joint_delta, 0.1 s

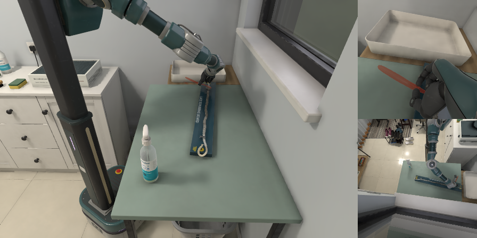R joints 37 46 -58 54 -68 42 144, 553 -282 49, -21 39 -90, 94 33 -7, 1, tips 18 34 107, 19 55 108, 6 45 63, -10 43 56, -22 42 51. Torso joints 897. Base. Camera -494 -846 638, 67 46 -58, 56 -83 -1

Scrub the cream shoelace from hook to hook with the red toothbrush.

R494474507458510501465499t501514492i503486491m500499500r500500500l501499501 B500500500
